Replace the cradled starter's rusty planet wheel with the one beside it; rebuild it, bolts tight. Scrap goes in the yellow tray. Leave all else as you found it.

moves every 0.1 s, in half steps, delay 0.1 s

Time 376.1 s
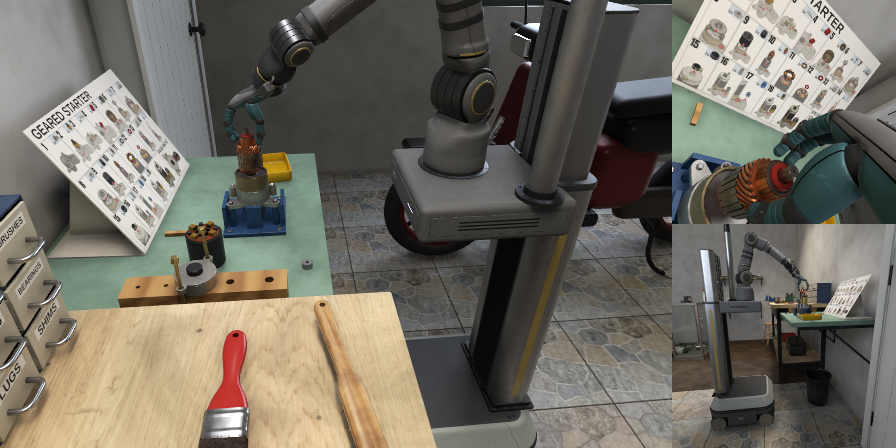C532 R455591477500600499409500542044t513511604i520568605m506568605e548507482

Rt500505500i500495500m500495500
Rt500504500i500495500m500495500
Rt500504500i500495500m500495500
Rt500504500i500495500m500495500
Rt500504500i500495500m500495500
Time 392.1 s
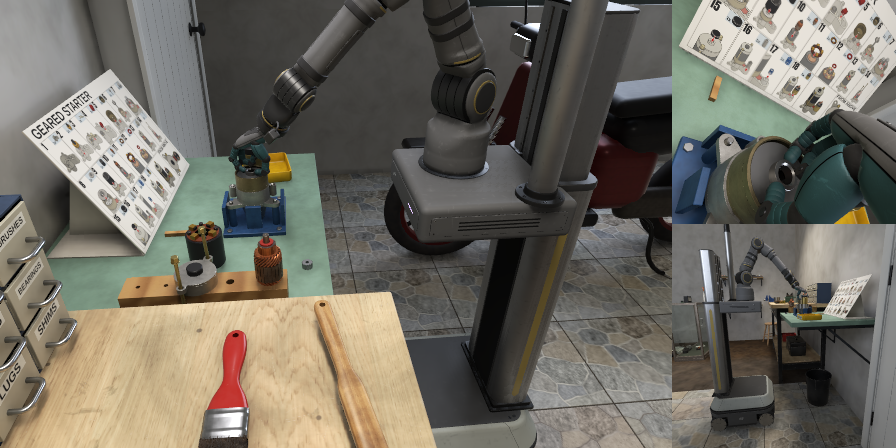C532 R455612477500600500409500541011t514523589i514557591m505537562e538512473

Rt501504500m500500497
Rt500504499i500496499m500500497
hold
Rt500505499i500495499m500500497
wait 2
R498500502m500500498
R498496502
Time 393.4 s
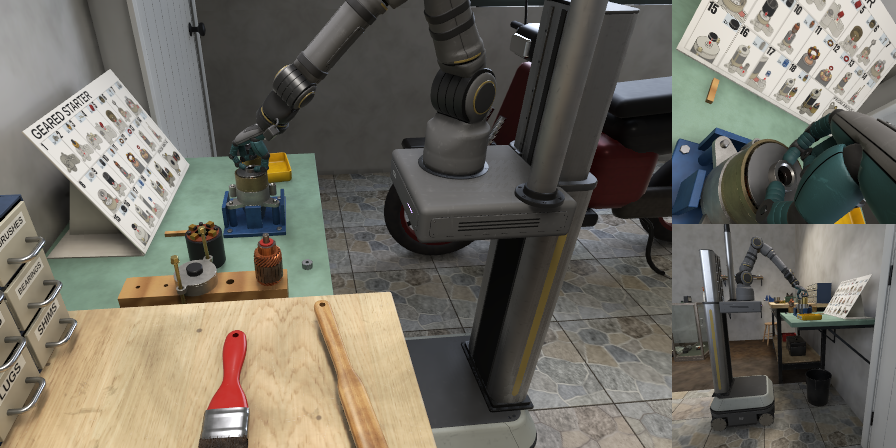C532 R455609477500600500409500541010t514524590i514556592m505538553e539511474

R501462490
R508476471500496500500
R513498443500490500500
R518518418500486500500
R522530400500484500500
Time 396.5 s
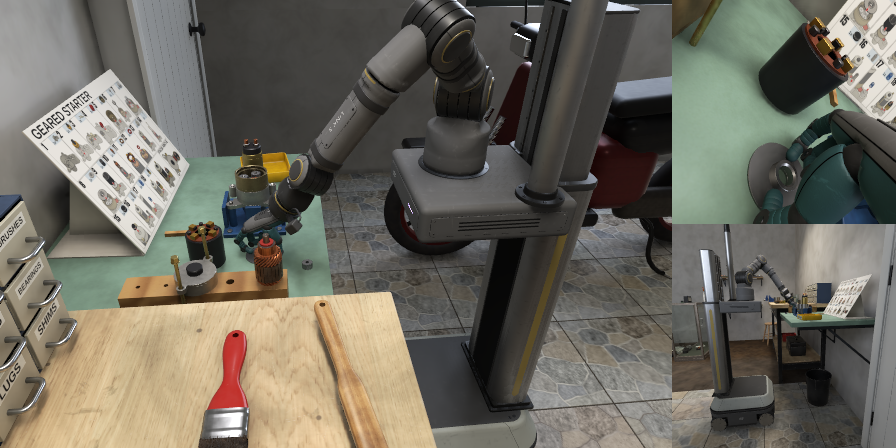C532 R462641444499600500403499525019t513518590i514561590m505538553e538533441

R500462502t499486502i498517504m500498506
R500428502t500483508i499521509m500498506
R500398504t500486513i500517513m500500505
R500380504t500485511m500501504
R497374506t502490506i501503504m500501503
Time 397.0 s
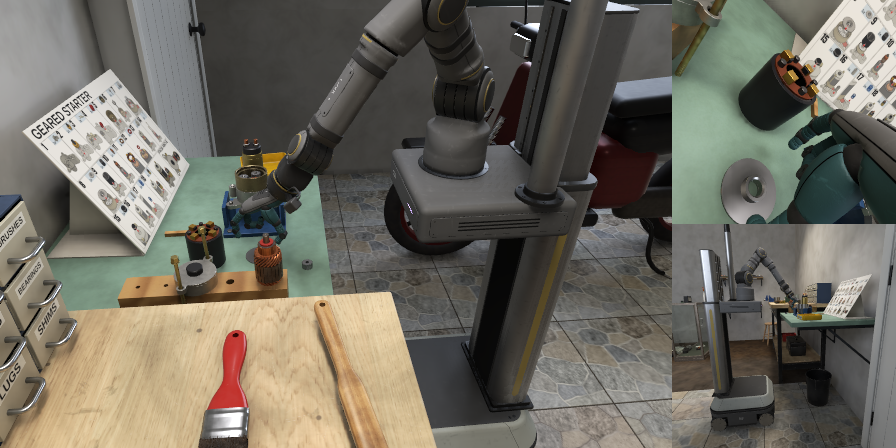C532 R462627444499600500403499525050t513499600i512587603m505536560e537523452

R496378520500502500500t501495501i501500500
R491388543500506500500t500498500i500501500m500500501
R483410572500510498500
R476438598500516498500
R474462612500518498500
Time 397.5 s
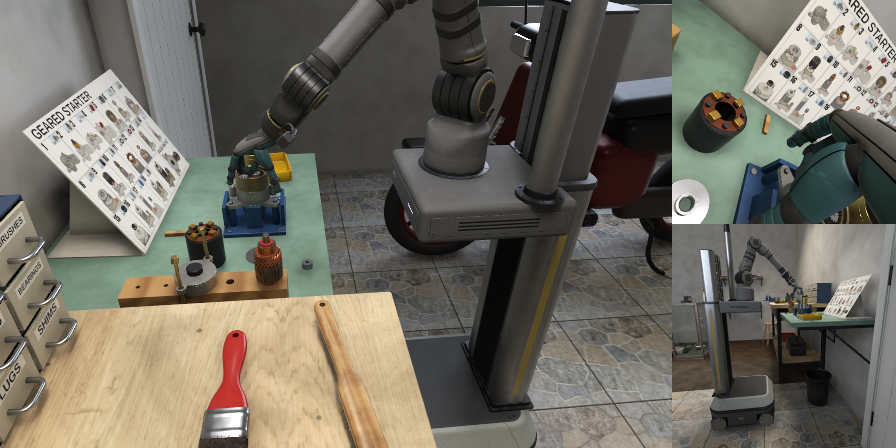C532 R460602453500600500404500529059t513490604i513589604m505537562e544510472

R474476612500518500500
R478480598500514500500
R481486576500512500500
R488490551
R493496525
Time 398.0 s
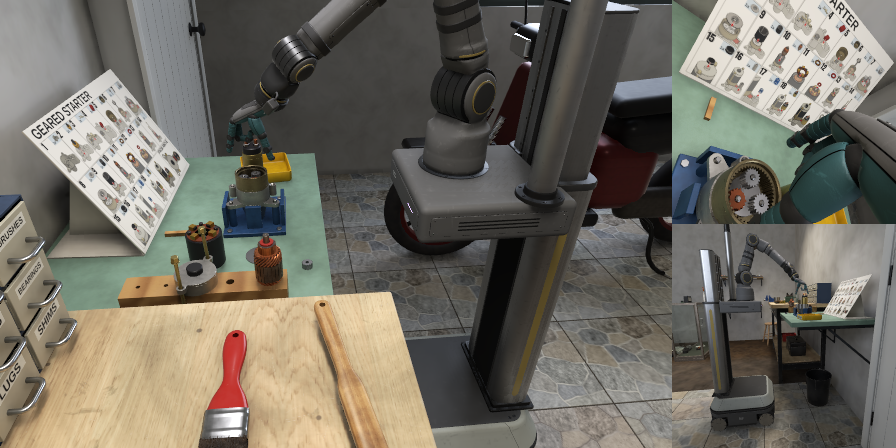C532 R455597475500600499409500540059t513490604i513588604m505537562e546508480

hold
hold
hold
R500500502500502500500
hold
Rt500499500
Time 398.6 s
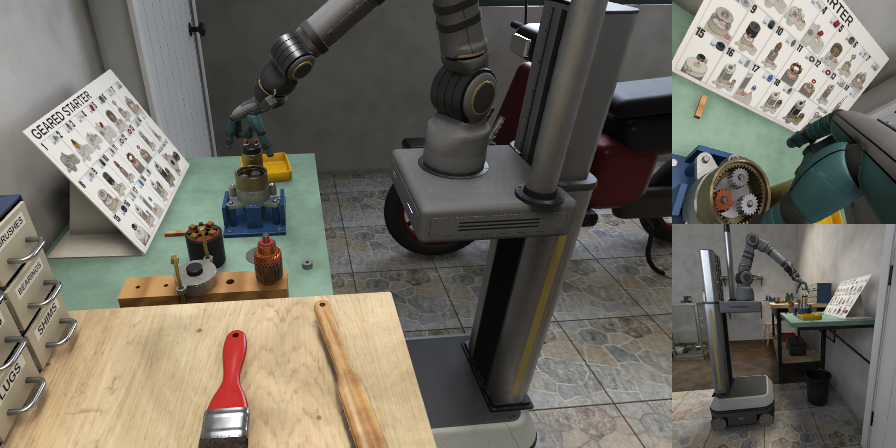C532 R455597477500600500409500542059t513490604i513588604m505537562e545508480

Ri500501500
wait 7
R498502500496490500500t500510501i500494501
R500506500494480499500t500515501i500489501
R500508502492474499500t500515501i500488501
R500508502490474501500t500512500i500491499
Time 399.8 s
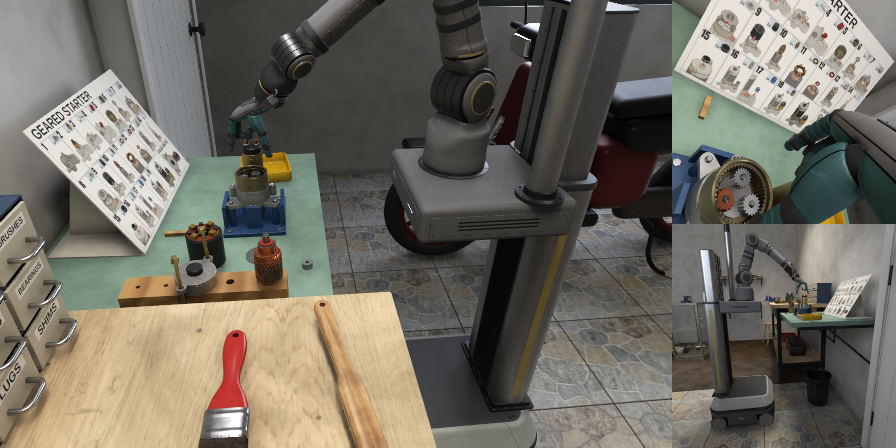C532 R455597477501600498407501537050t513497604i513582606m505537562e545508481

R500508502490474501500t500512500i500492499
R500508502490474501500t500513500i500490500
R498508504490474499500t500512500i500488500
R498510504490474499500t500509500i500488500
R500510502490474499500t500508500i500488500
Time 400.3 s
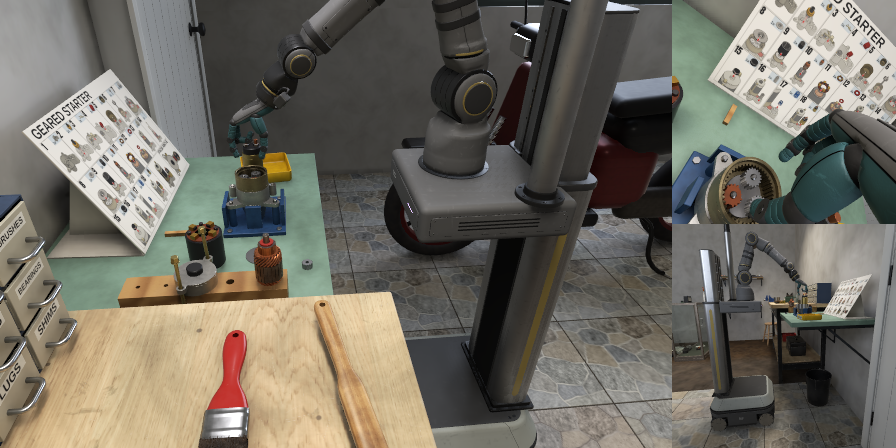C532 R455599477502600491401503517023t513516605i513566606m505537562e545508485

R500508502490474499500t500501499i500496499
R500508502490474499500t500499500i500498500
R498508502490474499500t500501500i500499500
R498510502490474501500t500504499i500495499
R498508502490472501500t500501500i500498500
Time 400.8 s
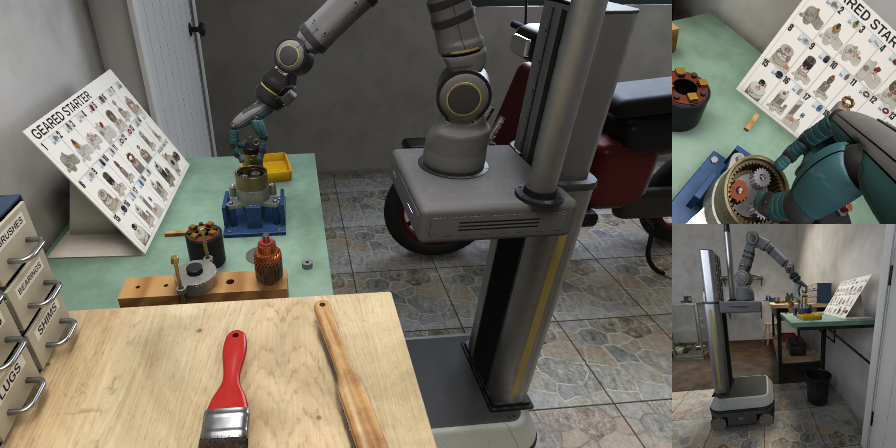C532 R455601477505599484400505496014t513520604i513557605m505537562e542508491

R500508502490472499500t500501500i500499500
R500508500490474499500t500504499i500496499m500500499
R498508500490474499500t500499500i500501500m500500501
R498510500490474501500t500504499i500496499m500500499
R498510502490474501500t500500501i500502501m500500501
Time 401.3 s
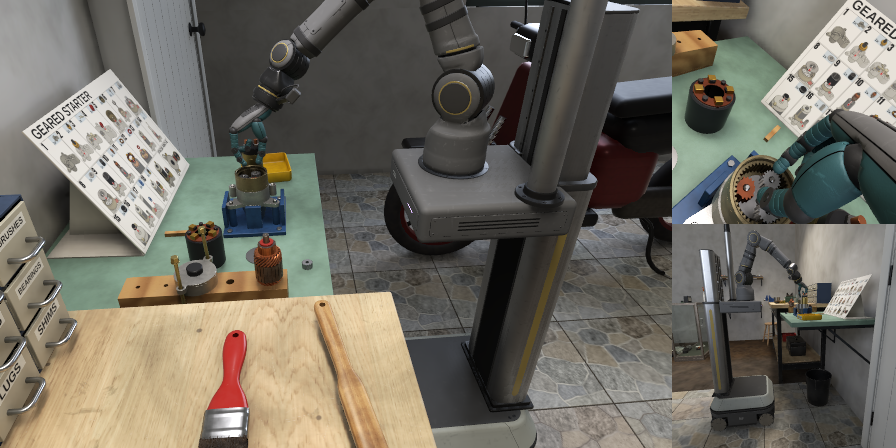C532 R455603477510597478403504475008t513524604i513553604m505537562e538511499

R500510502490474499500t500502500i500498500
R500508502490474499500t500505499i501495499m500500498
R500510500490474499500t500499500i500501500m500500501
R498510500490476499500
R498512498492480499500m500500501
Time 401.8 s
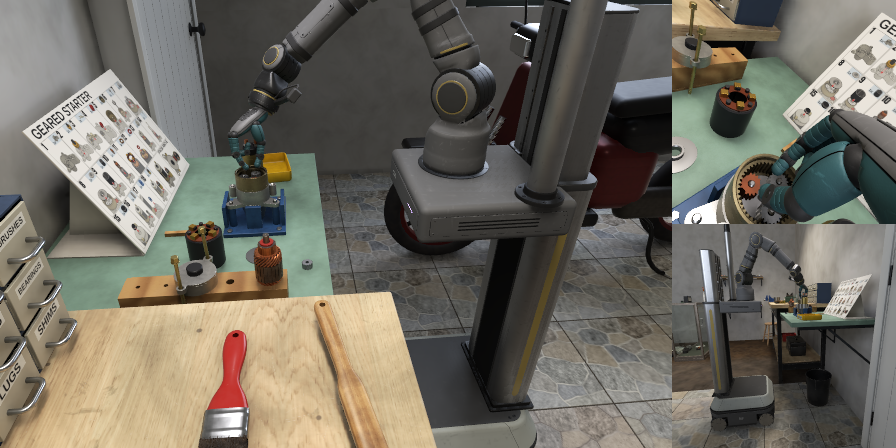C532 R455606477515595473411501455004t513527603i513551604m505536561e533515505

R500514498496486500500
R502516496498494500500
R505518495
R505520495
R503520494
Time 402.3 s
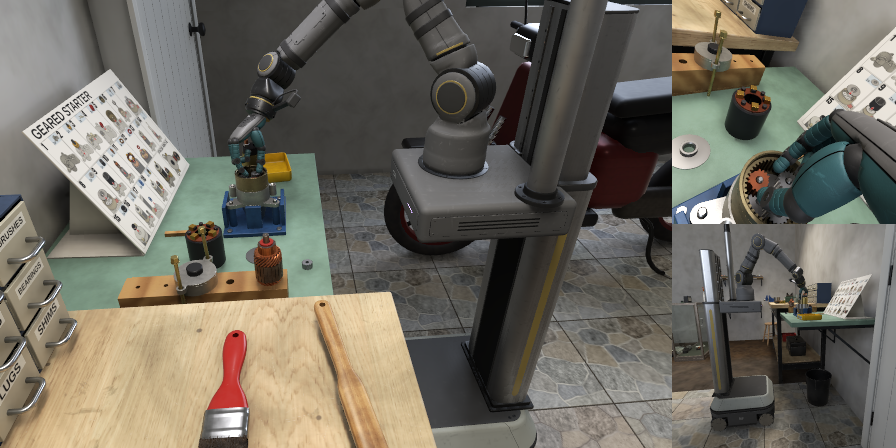C532 R456609476518594471415500447009t513524604i513554605m505537562e530518509

R502516496
R502510496
hold
Rt500502500i500498500
Rt501506499i501494499m500500498
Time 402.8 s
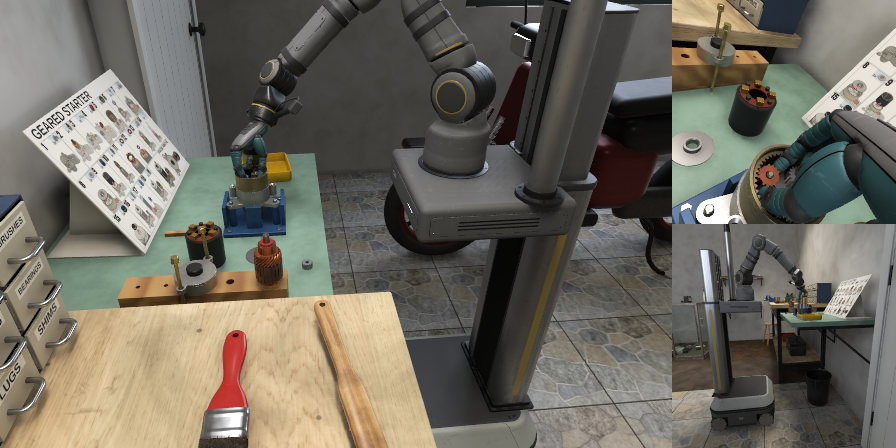C532 R456612475518594471415500447008t513525604i513554605m505537562e529519510

Rt501507498i501493498m500500497
Rt501507498i501493498
Rm500500497
Rm500500497
hold
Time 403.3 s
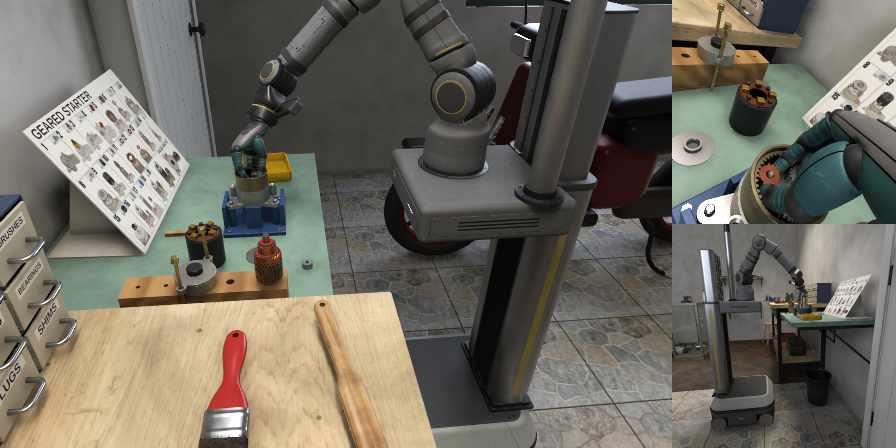C532 R456612475518594471415500447005t513527604i513552605m505537559e529519510

Rm500500497
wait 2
R500494500m500500498
R500488500
R500484500
R500480500m500501498
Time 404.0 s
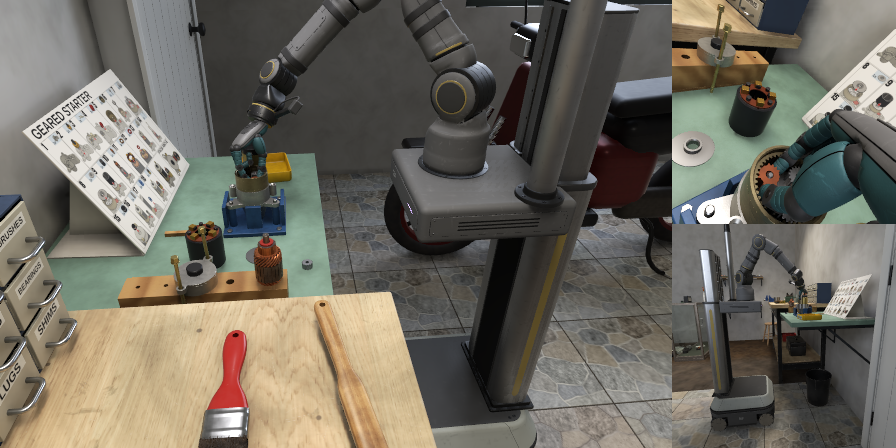C532 R456611475518594471415500447005t513527604i513552605m506537554e529519509

R500468500
R500452502
R499428510
R497412524
R495428560
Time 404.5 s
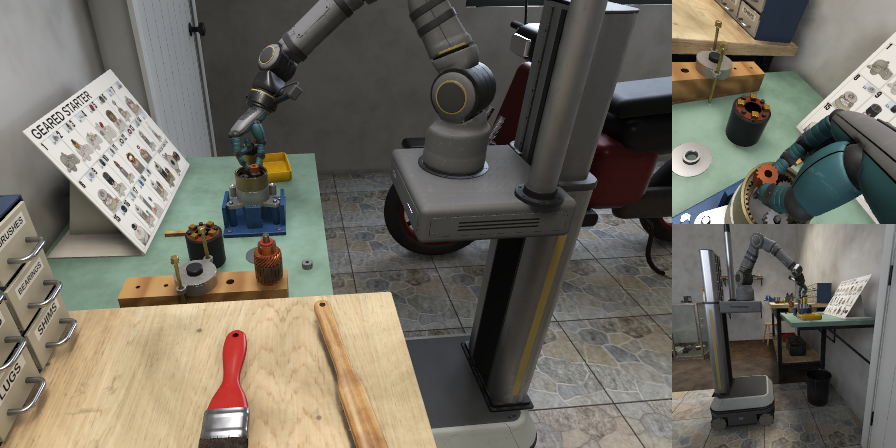C532 R456602475518594471415500447005t513527604i513552605m506538553e533515506

R490460596
R487486621
R486498629
R488506630
R489518626
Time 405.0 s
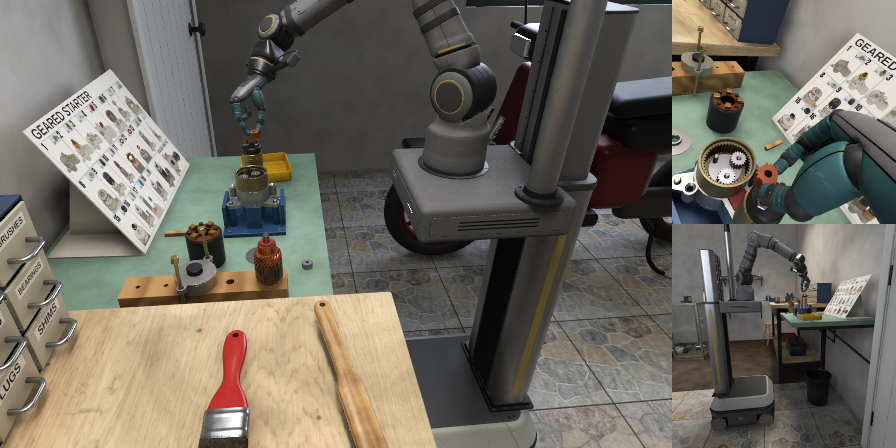C532 R455593496518594471415500447005t513527604i513552605m506538552e535515510

R489538620
R492560612
R494578600
R495590592
R494590580
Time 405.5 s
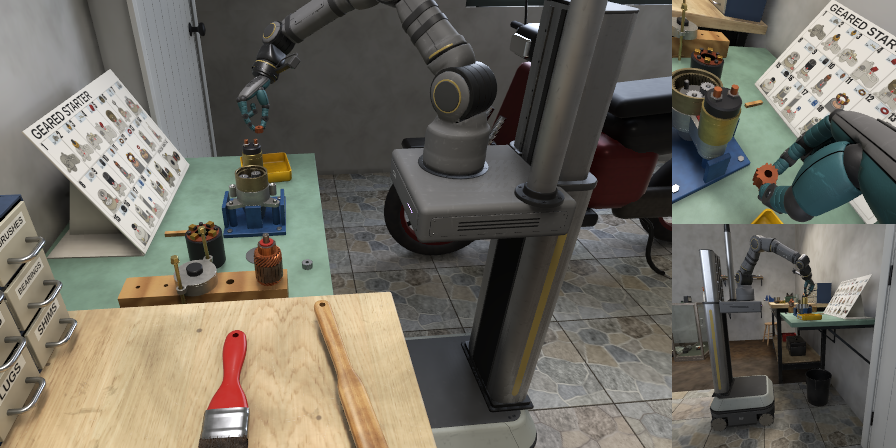C532 R453603523518594471415500447005t513527604i513552605m506538552e529526523

R495584574
R495568558
R497550542
R499528522
hold
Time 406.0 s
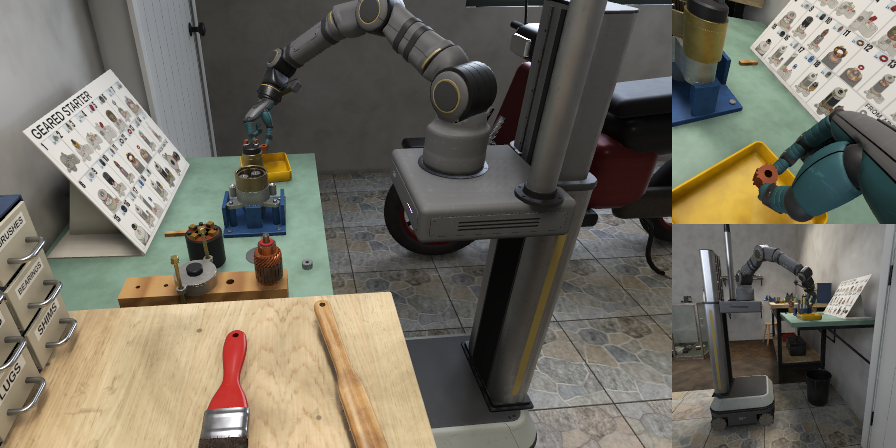C532 R452620538518594471415500447005t513527604i513552605m506538552e523542532

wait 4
R498498500
hold
hold
hold
R500522498
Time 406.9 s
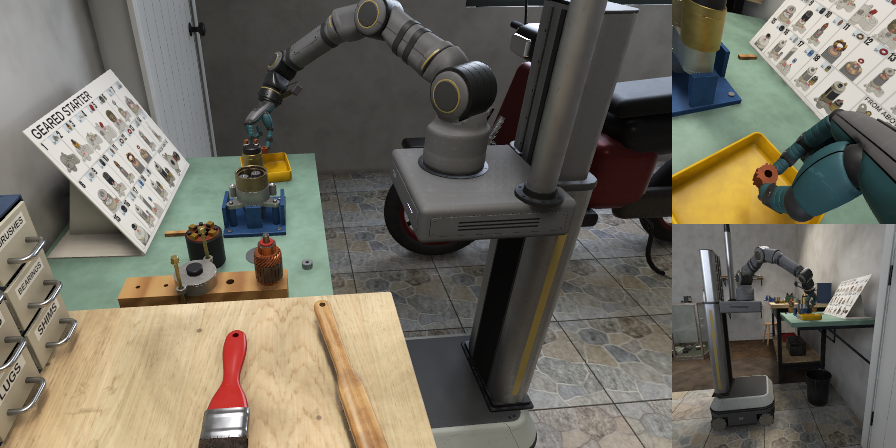C532 R452622539518594471415500447005t513527604i513552605m506538552e523543532

R500546498
R500560500
R498556500
R500550500
R500542500
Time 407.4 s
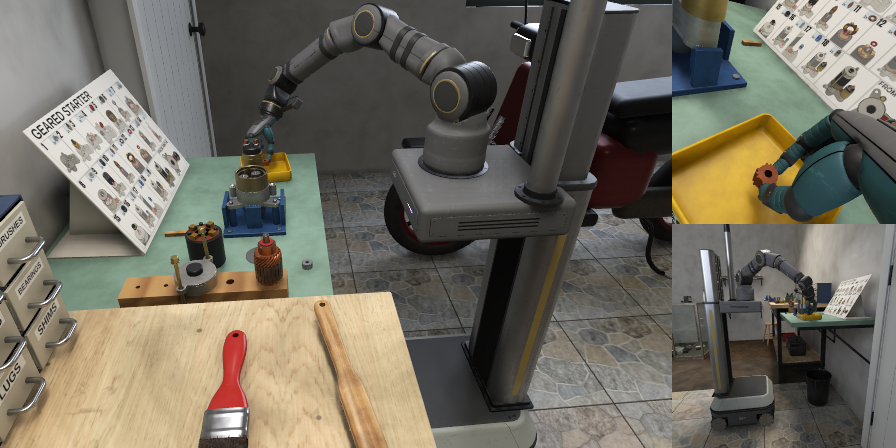C532 R452632539518594471415500447005t513527604i513552605m506538552e521548534

R500526500
hold
hold
hold
Rt500503499i500497499
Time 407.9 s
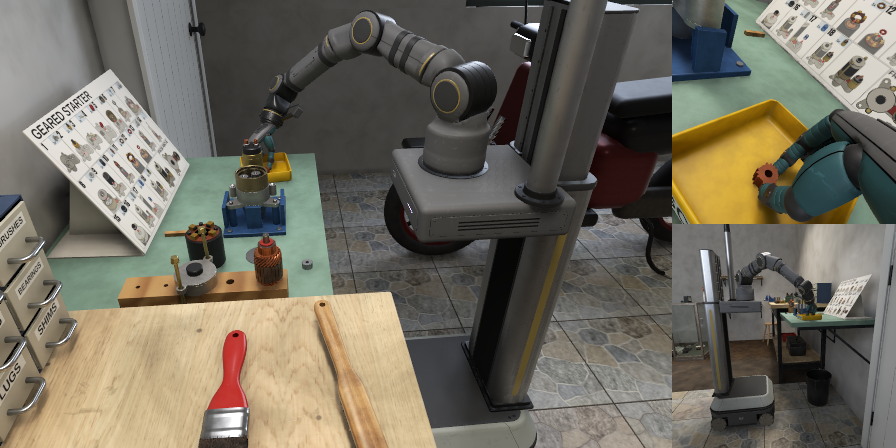C532 R452636539518594471415500447005t513527604i513552605m506538552e520552535

Rt500499500i500499500
Ri500501500
Rt500498500i500502500
Ri500502500
Ri500502500
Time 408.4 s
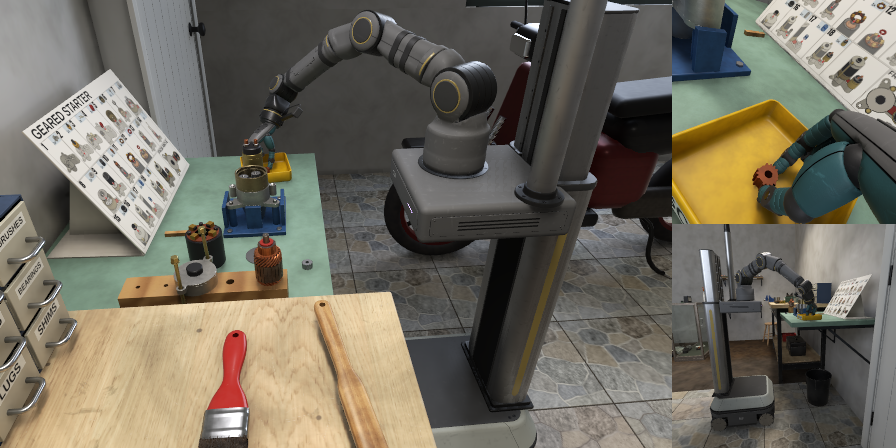C532 R452636539518594471415500447008t513525604i513553605m506538552e520552535

Rt500499500i500502500m500499502
Rt500498500i500502500m500500505
R498494502t500497501i500502501m500500505
R495480505m500500505
R495470509m500501503
R495464509i500501500m500500502
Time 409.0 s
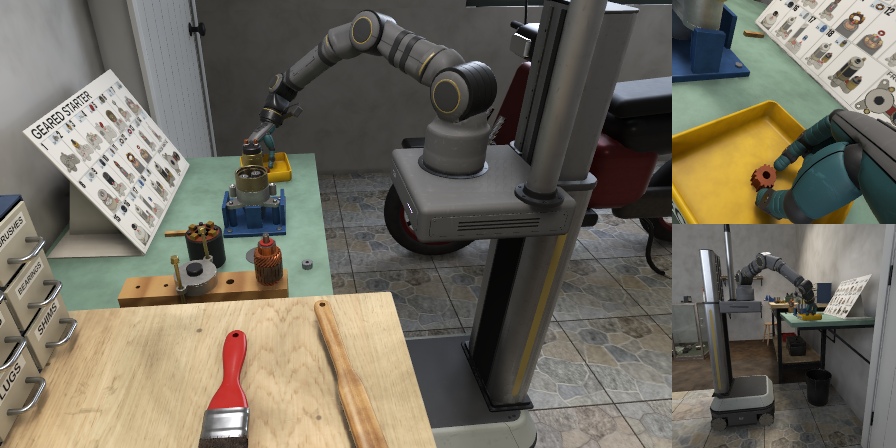C532 R451635540518594471415500447012t513522604i513557606m506537557e520551534

R495462507m500500502
R495456507
R495442505m500500502
R498420504
R500398502
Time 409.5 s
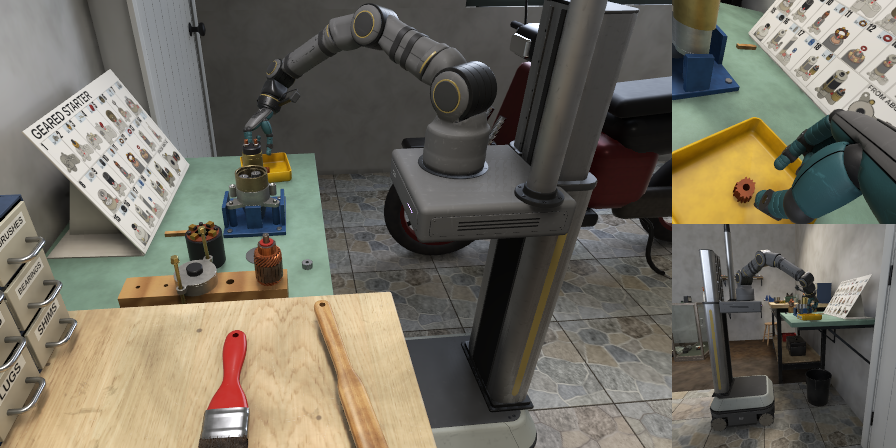C532 R450626542518594471415500447014t512521605i513558606m506537560e521548533

R500382500m500500501
R503376488
R508378471500498500500
R517398442500492500500m500499501
R525430412500484500500
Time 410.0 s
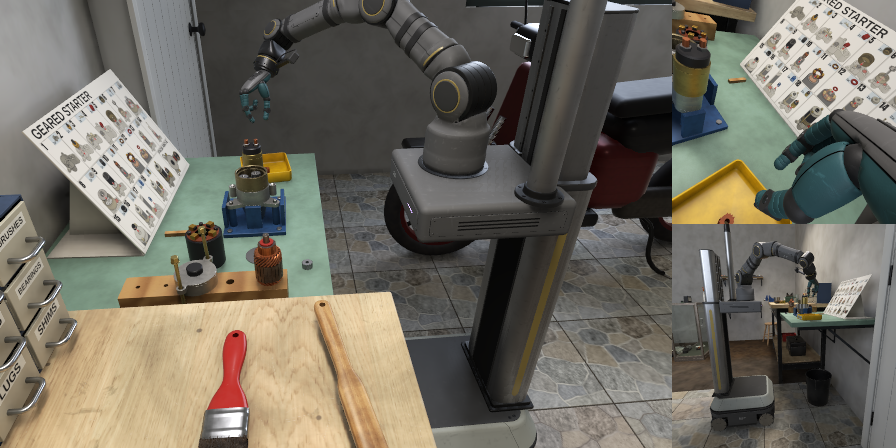C532 R451600540518594471415500447014t513521605i513558606m506537562e526535529

R532462389498480500500
R535484377498478500500
R535496375498478498500
R535500375500480498500
R535500375500480500500
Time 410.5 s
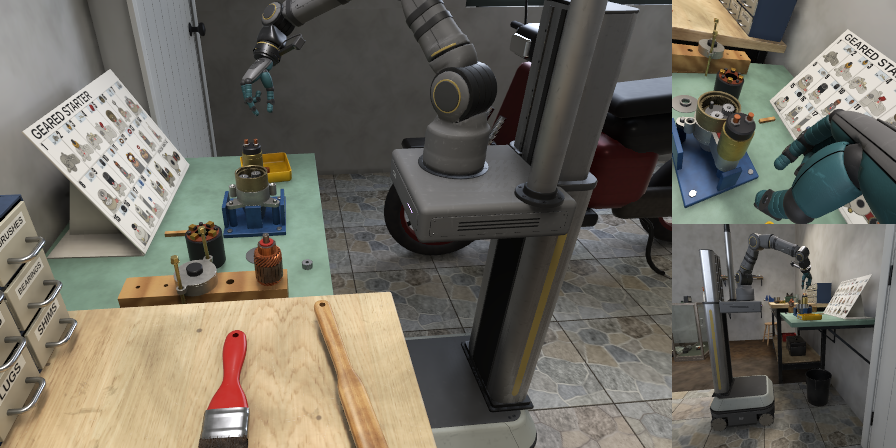C532 R458590516522594474424500435013t513521605i513558606m506536563e533520518

R538500374500480500500
R538498374500480500500
R537500376500480498500
R535500375498480500500
R535500375498480500500
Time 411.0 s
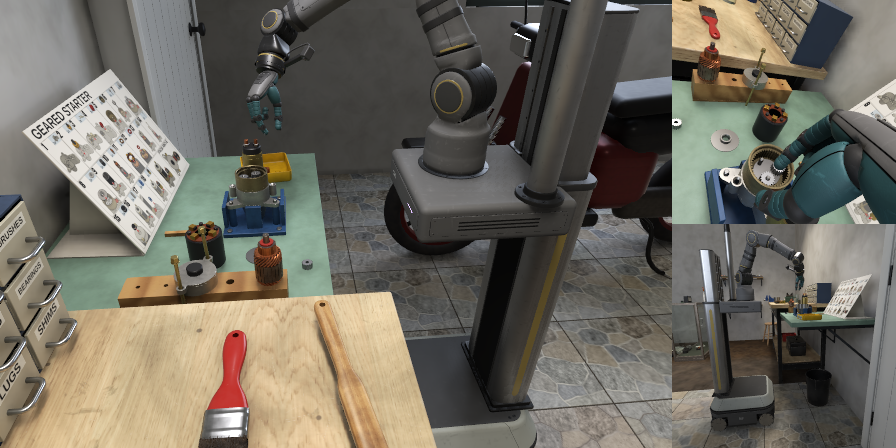C532 R466590487526594478435500424013t513521605i513558606m506536563e538513507

R535498375498480500500
R537498376500480500500
R535502375500480500500
R537506376500478500500
R534524385498480500500i499499500
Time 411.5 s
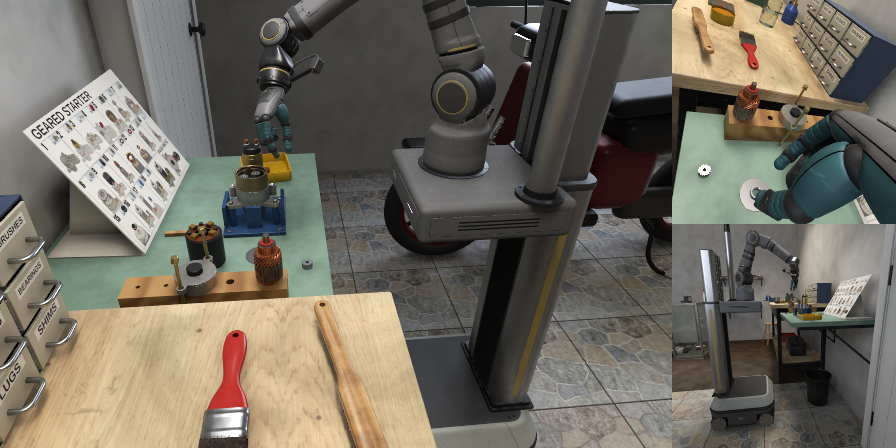C532 R475590459529594483448500415013t513521605i513558606m506536563e541510498

R528554401498484500500
R519584428500490500500i500499500
R511608459500494500500
R504618484
R500618498
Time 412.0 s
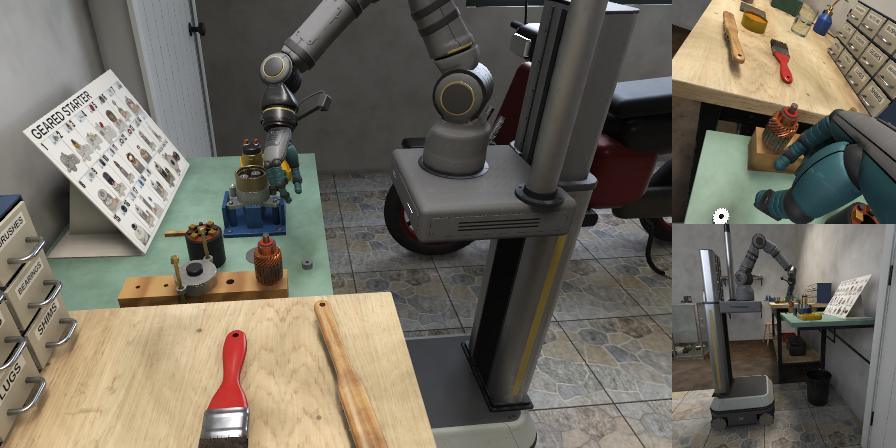C532 R480604438531594486458500409013t513521605i513557606m506536563e531514497

R500602502
R500580502
R500552502
hold
hold
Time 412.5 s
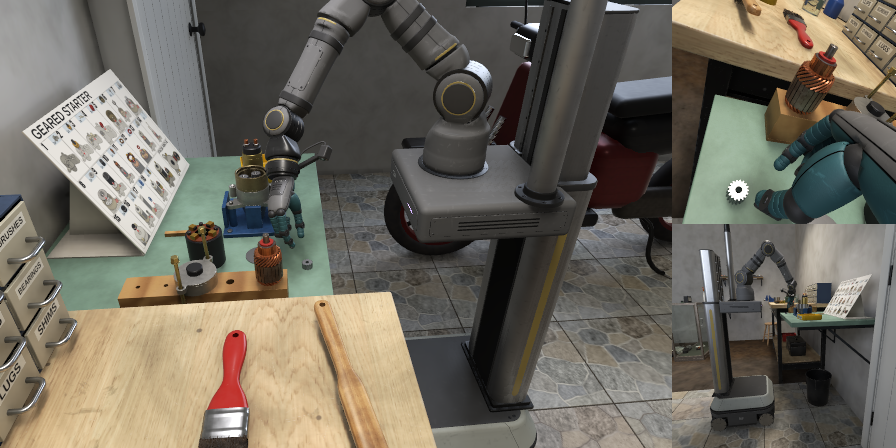C532 R481626438531594486459500409013t513521605i513557606m506536563e517526501

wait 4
R500500502
hold
hold
R508516497
R515532494
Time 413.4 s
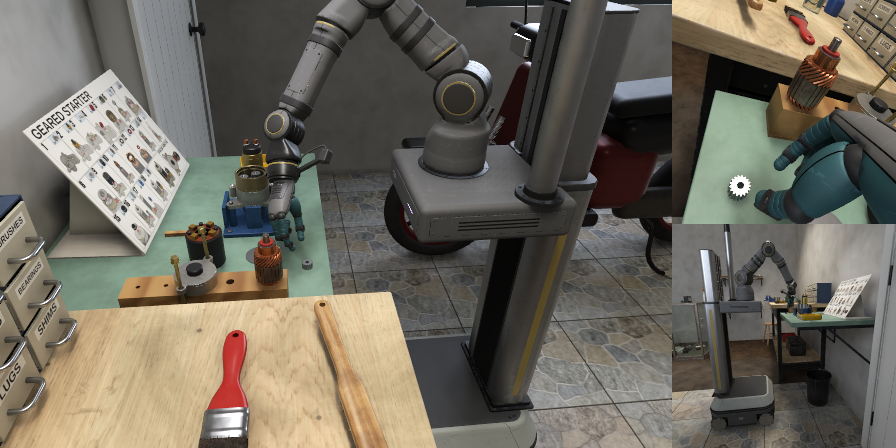C532 R481627438531594486458500409013t513521605i513557606m506536563e517526502

R517538492
R513532494
R511524495
R508520497
R506520499
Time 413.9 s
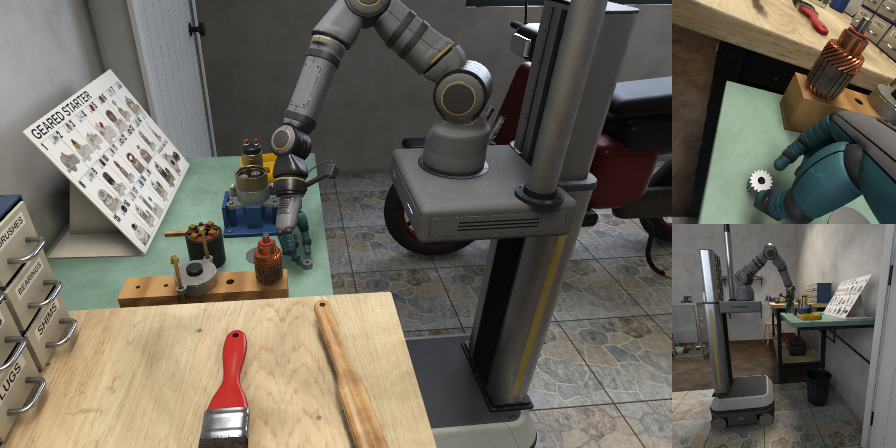C532 R484634436531594486458500409013t513521605i513557606m506536563e513531503

R506518499
R504512498
hold
hold
Rt500503500i500496500
Rt500505500i500494500
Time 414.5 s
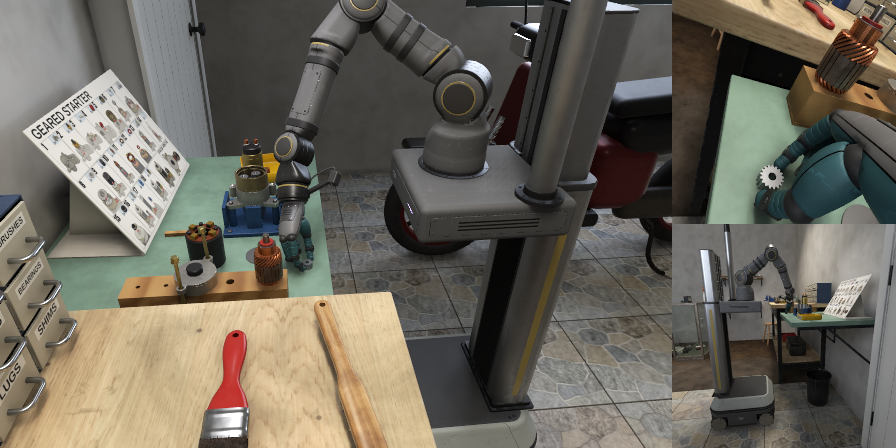C532 R485637436531594486458500409013t513521605i513557606m506536563e511533504

Rt500505500i500494500
Rt500505500i500493500
Rt500502499i500496499
Rt500506498i501492497m500500498
Rt501509497i502491496m500500497
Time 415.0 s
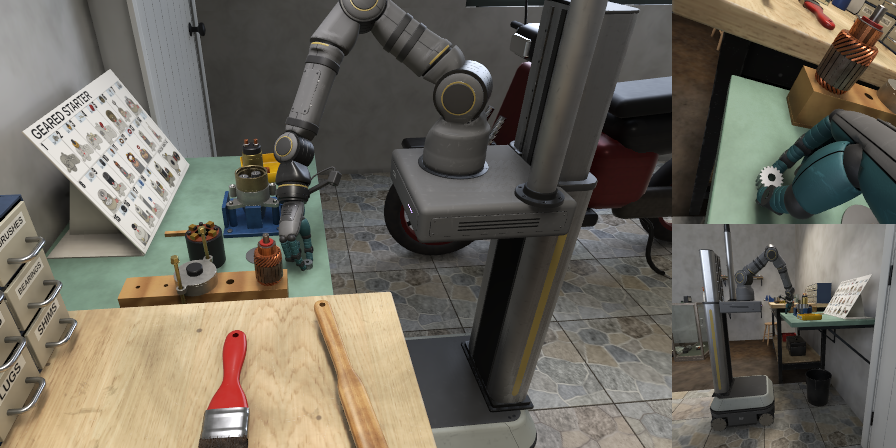C532 R485637436531594486458500409007t513524605i513552606m506536563e511533504

Ri501492497
Rt501510498i501492498m500500497
Rm500500497
hold
hold
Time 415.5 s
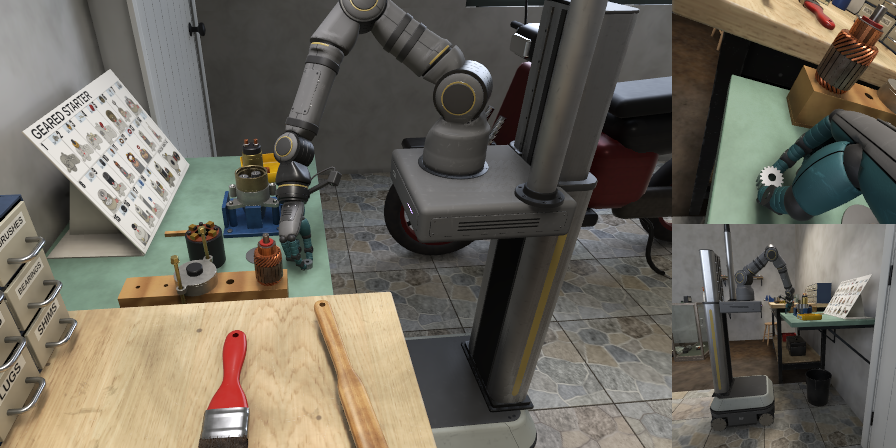C532 R485637436531594486458500409006t513525605i513552606m506536559e511533504

R500492502i502490497m500500497
R500484502
R500478500
R500472500m500500498
R500456500
